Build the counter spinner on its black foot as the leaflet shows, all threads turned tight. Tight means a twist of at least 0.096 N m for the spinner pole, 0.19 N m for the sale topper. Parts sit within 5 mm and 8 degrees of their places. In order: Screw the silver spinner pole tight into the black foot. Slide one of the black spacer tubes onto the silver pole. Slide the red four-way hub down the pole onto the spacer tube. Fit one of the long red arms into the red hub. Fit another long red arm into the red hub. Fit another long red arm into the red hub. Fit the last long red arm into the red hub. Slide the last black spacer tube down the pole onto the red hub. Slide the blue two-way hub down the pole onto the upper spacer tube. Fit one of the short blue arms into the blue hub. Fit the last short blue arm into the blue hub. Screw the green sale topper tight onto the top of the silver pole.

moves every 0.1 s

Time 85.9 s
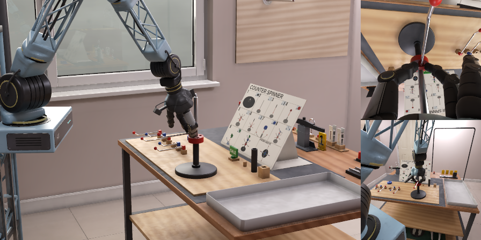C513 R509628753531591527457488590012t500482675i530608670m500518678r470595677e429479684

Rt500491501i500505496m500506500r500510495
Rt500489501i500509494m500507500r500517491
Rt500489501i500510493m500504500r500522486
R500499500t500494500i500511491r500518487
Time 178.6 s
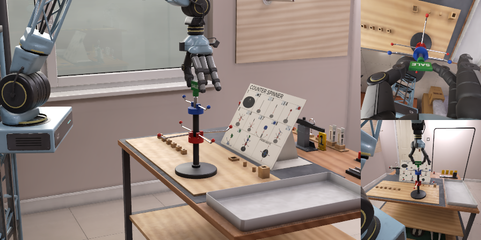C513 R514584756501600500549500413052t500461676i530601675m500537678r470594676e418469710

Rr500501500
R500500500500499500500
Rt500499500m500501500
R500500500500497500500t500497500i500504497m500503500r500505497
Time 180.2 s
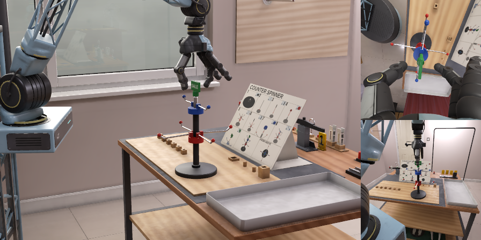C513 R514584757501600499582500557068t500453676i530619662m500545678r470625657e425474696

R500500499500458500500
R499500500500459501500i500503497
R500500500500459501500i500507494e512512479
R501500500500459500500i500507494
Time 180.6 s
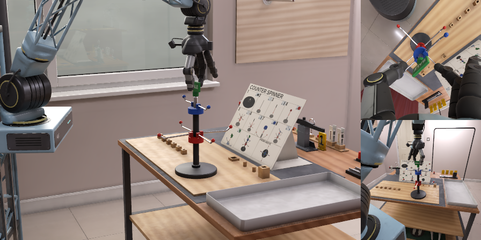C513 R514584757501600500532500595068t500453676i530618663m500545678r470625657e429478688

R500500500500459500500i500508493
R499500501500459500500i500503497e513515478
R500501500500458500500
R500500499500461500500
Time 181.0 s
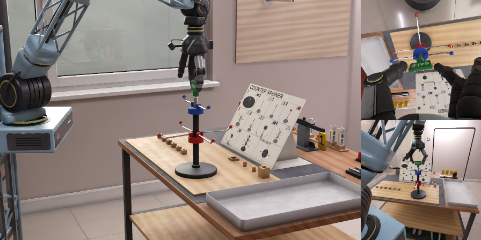C513 R514584756501600500470500595068t500453676i530625657m500545678r470625657e434484678

R499499500500476500500
R500500501
hold
R500500500
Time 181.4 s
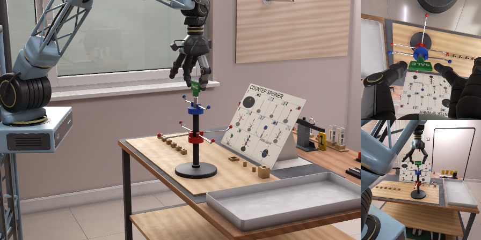C513 R514584757501600500450501587068t500453676i530625657m500545678r470625657e436486676

Rt500502500m500498500
R500500500500501501500t500505500m500495500
R500500500500502501500
Rt500505500m500495500
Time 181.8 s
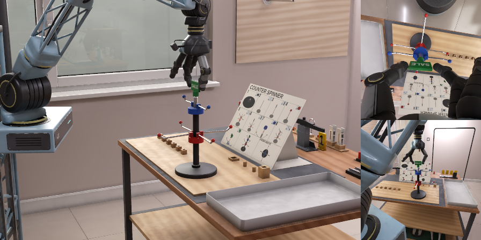C513 R514584757500600500452500588061t500456676i530625657m500541678r470625657e436486676

Rt500505500m500495500
Rt500505500m500495500
R500500500500501500500t500499500m500495500
R499500500500507500500t500504500i500499501m500494499
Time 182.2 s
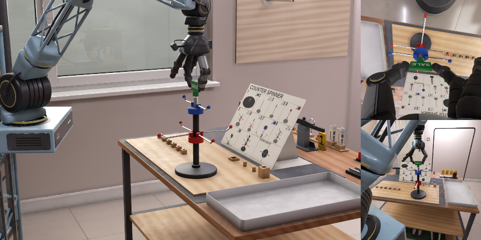C513 R514584756500600500453500588055t500459676i530625657m500538678r470625657e436486676

R499500500500516500500t500512498i500493506m500483496r500496503
R500500500500528500500t500520495m500473491r500492506e491489513
R500500500500539500500t500520495i500492506m500471491r500492506
R500500500500544500500t500521495i500492506m500470491r500492506e487485521
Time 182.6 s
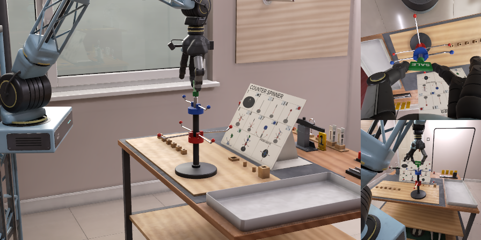C513 R514584756500600500491500600052t500461676i530618662m500536678r470618662e432482682

R500499500499544499500i500492506r500492506
R500500500500544500500i500492505r500492505e488487520
R500500500500544500500i500492505r500492505
R500500500500544500500i500492505r500492505
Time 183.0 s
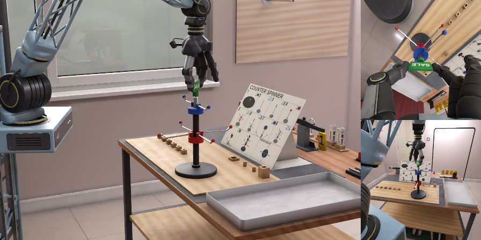C513 R514584756500600500555500584052t500461676i530608669m500536678r470608669e427476691

R500500500499544499500i500492505r500492505e490491518
R500500500499544500500i500492505r500492505
R500500500500544500500i500494503r500492504
R500500500500544500500
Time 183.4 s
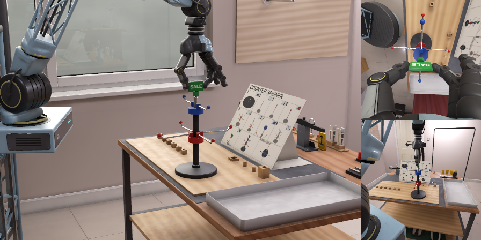C513 R514584756500600500595500532052t500461676i530599675m500536678r470599675e423472699

R500500500500544500500
R500500500500544500500i500497501r500498501e494496512
R500500500500544500500
R500500499500544500500
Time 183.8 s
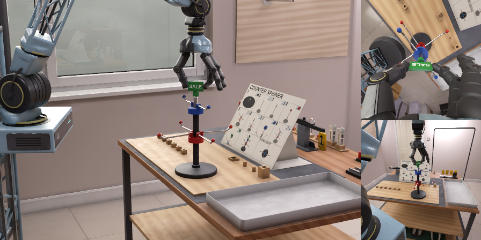C513 R514584756500600500594500466052t500461676i530595676m500536678r470595676e421470705

R500500500499544500500
R500500500499544500500
R500500500500541500500t500515496m500477494e497498508
R500500500500526499500t500505499m500492499
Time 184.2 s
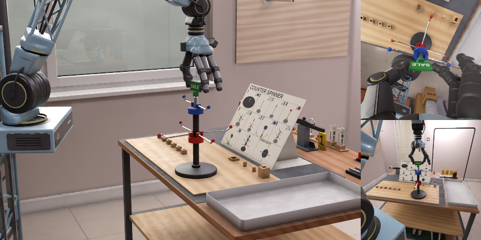C513 R514584756500600500554500416052t500461676i530595676m500536678r470595676e419469710

Rt500499500m500500501
R500500500m500501500
Rt500499500
Rm500500499
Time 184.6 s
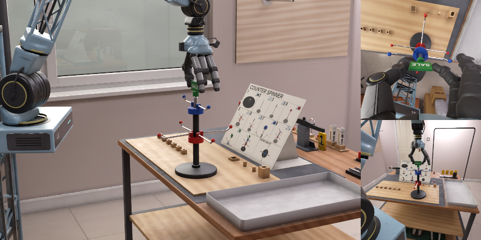C513 R514584756501600500547499412056t500459676i530595676m500538678r470595676e418469711

R500500500500497500500t500497500m500502500
R500500500500482501500t500493500i500510495m500507500r500510495
R500500500500466501500t500493500i500517491m500507500r500517491
R501500500500459500500t500496500i500517490m500505500r500519489
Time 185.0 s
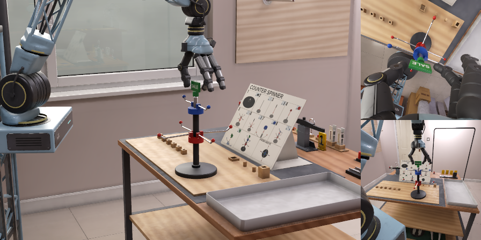C513 R514584756500600499574499433067t500453676i530607670m500544678r470607670e419469709

R500500500501459500500t500499500i500516489r500515489e505503487
R500500500501459500500i500514490r500511491
R500500499500458500500i500511492r500510492
R500500500500458500500i500506495e506504486
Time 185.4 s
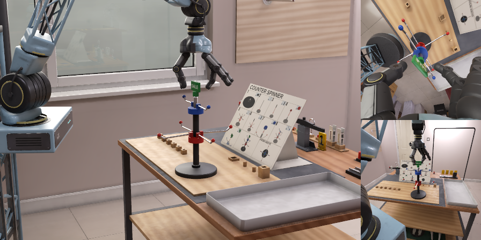C513 R514584756501600500600499490069t500453676i530624658m500545678r470623659e421471704

R500500501500459500500r500504497
R500500499500459501500i500502498
R499500500500459501500
R500500501500459500500e508508482
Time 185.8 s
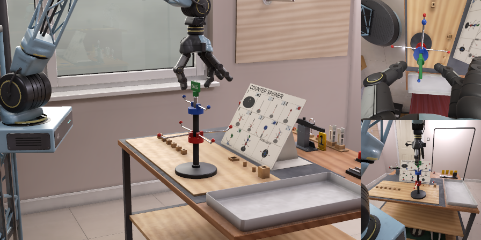C513 R514584756500600500586500550069t500453676i530622659m500545678r470625657e424473698

R500500500500458500500
R500500500500458500500
R500500501500459500500
R500500500500459501500e512511480
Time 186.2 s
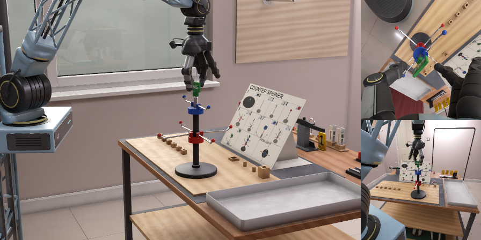C513 R514584757501600500540500592069t500453676i530623659m500545678r470625657e427476690

R500500499500459501500
R500500499500459500500
R499500501500459500500e512515478
R499500501500458500500
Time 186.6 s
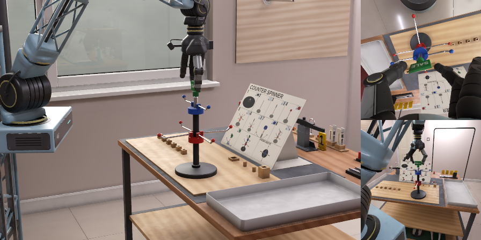C513 R514584757501600500478501598069t500453676i530623659m500545678r470625657e432482681

R501501499500461500500
R500500500500476500500
hold
hold
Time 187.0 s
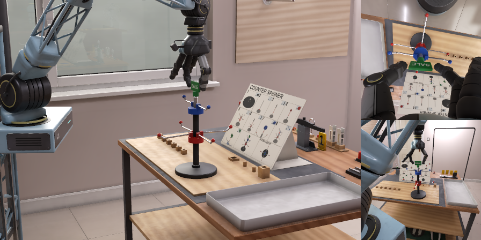C513 R514584756501600500450501587069t500453676i530623659m500545678r470625657e436486676

hold
Rt500504500i500502498m500497500
R500500500500501501500t500505500m500495500
Rt500505500
Rt500505500m500495500
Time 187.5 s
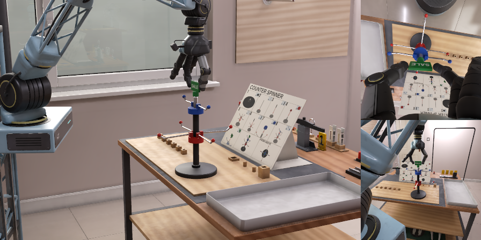C513 R514584757500600500451500587061t500456676i530622660m500541678r470625657e436486676

Rt500505500m500495500
R499500500500501500500t500505500m500495500
R500500500500507500500t500499500m500495500
R500499500500516499500t500504499m500494499
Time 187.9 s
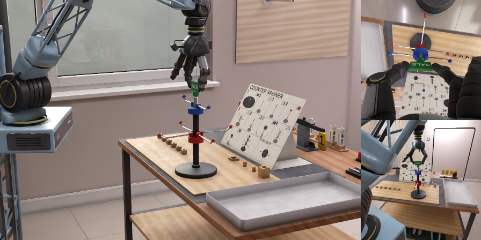C513 R514584756500600500455500589055t500459676i530622660m500538678r470625657e436486677

R500500500500529499500t500512498i500499500m500483496r500497503e491489513
R500500499500539500500t500520495i500495504m500473492r500493506
R500500500500543500500t500521495i500493506m500471491r500491508
R500499500500544500500t500521495i500494504m500470491r500492506
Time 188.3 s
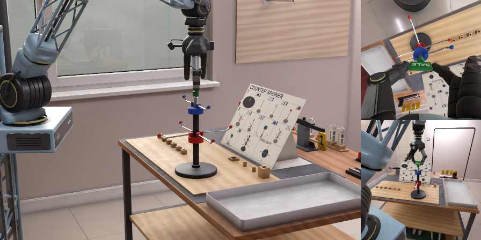C513 R514584756500600500506500600052t500461676i530615666m500536678r470619662e431480684

R500499500500545500500i500495503r500492506e488487520
R500500500500545500500i500496503r500493505
R499500500500544500500i500492505
R500499500500544500500e490491518
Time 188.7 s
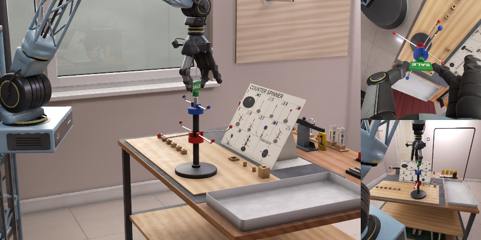C513 R514584756500600500568500574052t500461676i530609670m500536678r470607671e426475693

R500499500499544500500i500497502r500501499
R500500500499544500500i500497501
R500500501500544499500e493494515
R500500500500544500500
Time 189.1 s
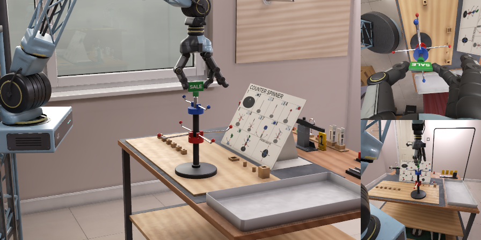C513 R514584756501600500599499516052t500461676i530602673m500536678r470603673e422472701

R500500500500544500500i500496502
R500500501500544500500i500495503
R500500500500544500500
R501500500500544500500e496498510
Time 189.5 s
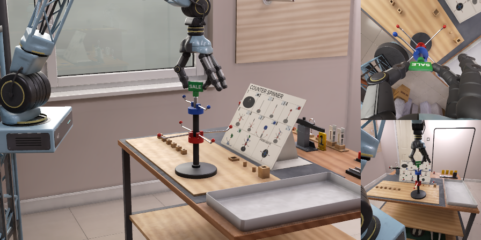C513 R514584756500600500587500451052t500461676i530598676m500536678r470603674e420470707

R500500500499544500500
R500500500499541500500t500515497m500477494r500504498
R500500500500526500500t500505499m500492498r500502499
Rt500499500i500501500m500500501r500499500
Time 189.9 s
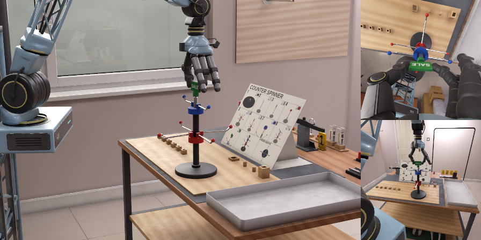C513 R514584756500600500548500412052t500461676i530597676m500537678r470605672e418469711

R501500500500501500500m500501500r500498501
Rt500499500
R500500500i500499500r500497502
R500500499500496500500t500497500i500503498m500503500r500501500
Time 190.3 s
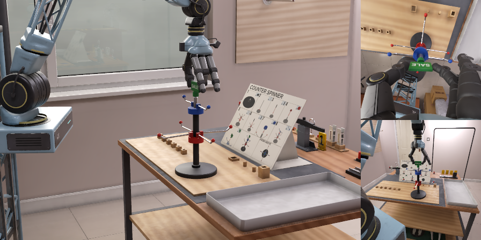C513 R514584756500600500547500412056t500459676i530597676m500538678r470602674e418469711

R500500500500482500500t500493500i500511494m500507500r500509494
R500500500500467500500t500492500i500519488r500515490e504502490
R500500500500459500500t500496500i500517488m500504500r500511492
R500500499501458500500t500499500i500509493r500515488
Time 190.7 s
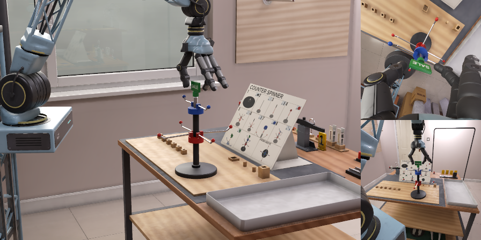C513 R514584756500600500579499439069t500452676i530612668m500544678r470611668e420470708

R500500500501459500500i500507494
R500500500500459500500t500501500r500511491e506504487
R500500500500458500500
R500500500500458500500r500507494
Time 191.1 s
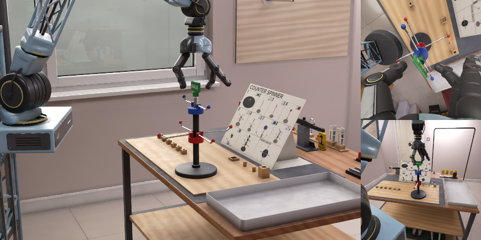C513 R514584756501600500600499498068t500453676i530613666m500544678r470619662e422471702

R500500500500459500500i500506495
R500500501500459501500r500505496e508507484
R500500500500459501500r500505496
R500500500500459500500i500506495r500503497
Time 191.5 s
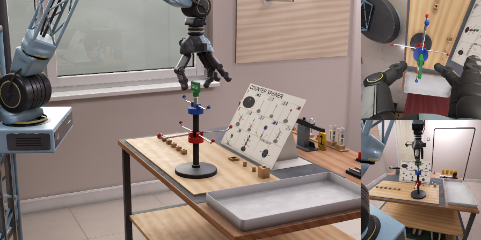C513 R514584756500600500582500557068t500453676i530615665m500544678r470624658e425474696

R499499500500458500500e509508481
R499500500500458500500
R501501499500459500500i500505496r500503497
R500500500500459500500i500505496
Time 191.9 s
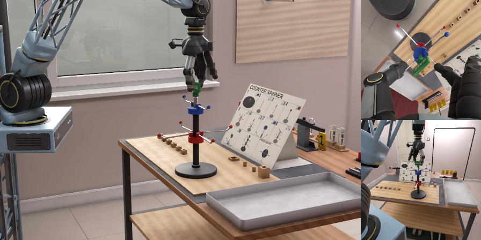C513 R514584756501600500533500595068t500453676i530617664m500544678r470622660e428477688

R500500501500459501500i500505496e513514478
R500500500500459501500i500505496
R500501500500458500500i500505496
R499500500500461500500e513516480
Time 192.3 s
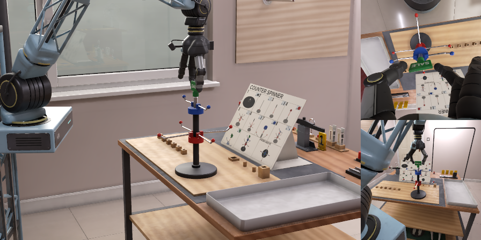C513 R514584756501600500470500595068t500453676i530622659m500544678r470622659e434483679

R499500500500476500500
hold
hold
R500499501
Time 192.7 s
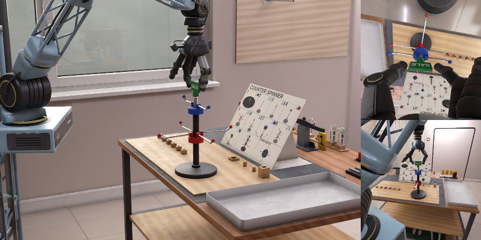C513 R514584757501600500451501587068t500453676i530625657m500544678r470622659e436486676

Rt500502500m500498500r500503497
R500500500500501500500t500505500m500495500
Rt500505500m500495500
Rt500505500m500495500r500503497
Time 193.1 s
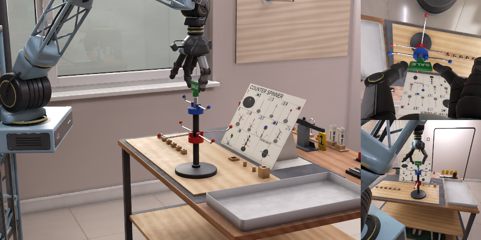C513 R514584757501600500451501587062t500456676i530625657m500541678r470621660e436486676

Rt500505500m500495500
R500499500t500505500m500495500
R500499500500501500500t500501500m500495500
R500500500500508500500t500504499i500499501m500493498r500503497
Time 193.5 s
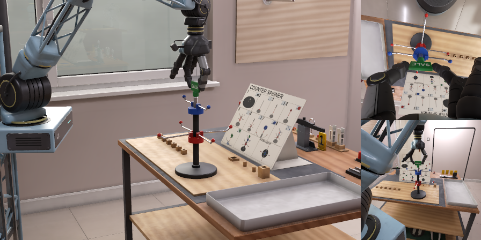C513 R514584756501600500452501588055t500459676i530625657m500538679r470621660e436486676

R500500500500516500500t500512497i500495504m500482495r500500499
R500500500500528500500t500519495i500493506m500472491r500496503
R500499500500539500500t500520495i500493506m500471491r500494505
R500499500500544500500t500521495i500492506m500470491r500495504e488486520
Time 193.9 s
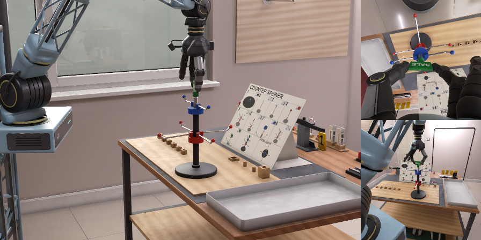C513 R514584757500600500490500600052t500461676i530619662m500536678r470614666e432481683

R500499500500544500500i500492506r500496503
R500499500500544500500i500492506
R500499500500544500500i500492505r500497502
R500499500500544500500i500492505e490490518
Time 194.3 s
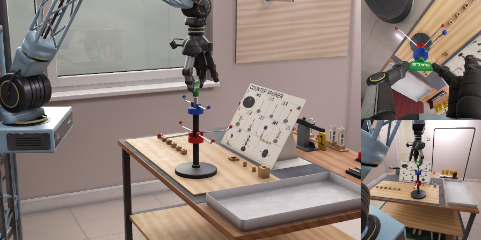C513 R514585756500600500554500584052t500461676i530609669m500536678r470610669e427476692

R500499500500544500500
R500499500500544500500i500493504r500499501
R500499500499544499500e491493516
R500499500499544499500
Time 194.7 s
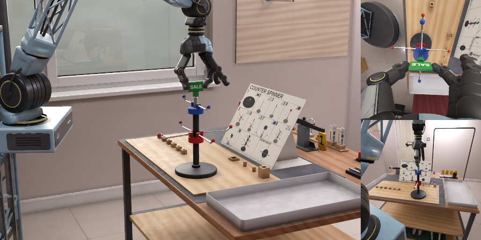C513 R514584756500600500595500532052t500461676i530601674m500536678r470608670e423472699

R500499500500544500500
R500499500500544500500
R500499500500544500500i500498501
R500499500500544500500e495497511
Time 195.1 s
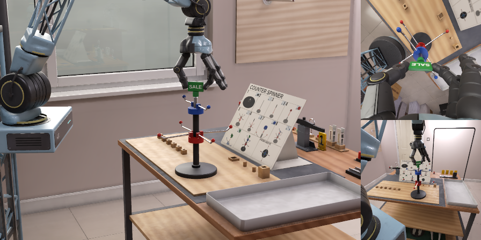C513 R514585756500600500594500467052t500461676i530599675m500536678r470606671e420470706

R500499500500544500500
R500499500500544500500
R500499501499541500500t500515497m500477494
R500499500499526500500t500505499m500492499r500501500
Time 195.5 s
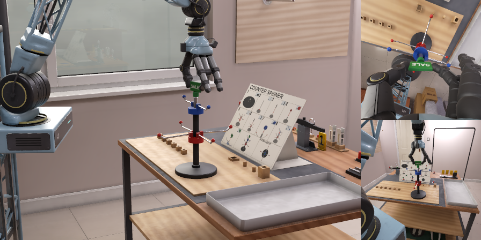C513 R514585756500600500555500416052t500461676i530598675m500536678r470606671e419469711

R501499500500510500500t500499500m500499500
Rm500500499
R500500500500499500500t500499500m500500499r500500501
Rm500501500r500498502
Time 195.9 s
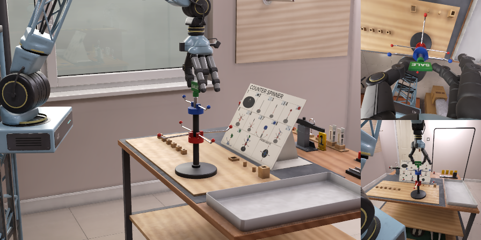C513 R514584756500600500547500412056t500459676i530598675m500538678r470607671e418469711

R500500500500496500500t500497500m500502500r500499501
R500500500500482500500t500493500i500509495m500507500r500507495e503501492
R500500500500467500500i500515491m500507500r500512491
R500500499500459500500t500497500i500520487m500504500r500509493
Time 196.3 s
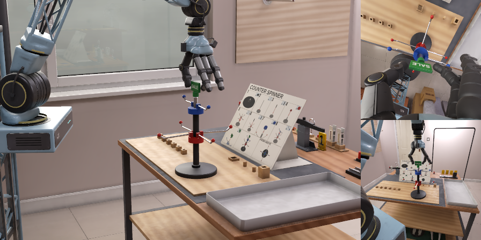C513 R514584756500600500568499427066t500454676i530606671m500543678r470608670e419469709

R500500500501458500500i500516488r500515488
R500500500501458500500i500510492r500514489
R500500500500459500500i500505496r500511491e506505486
R500500500500459500500r500508493
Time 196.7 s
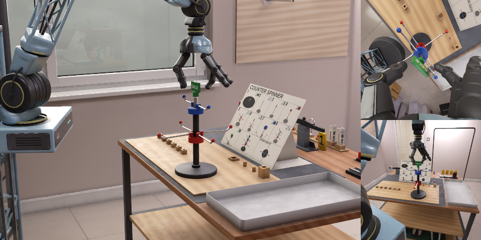C513 R514584756501600500598499482068t500453676i530619662m500544678r470620661e421471704

R501500500500458500500i500505496
R500500500500458500500i500503497
R500500500500459501500
R499500500500459501500i500502498e509507483
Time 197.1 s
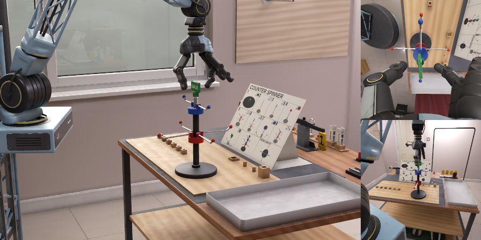C513 R514584756500600500590500543068t500453676i530622659m500544678r470624658e424473698

R500500500500459500500i500504496
R500500500500459500500
R500500501500459500500e510510481
R500500500500458500500
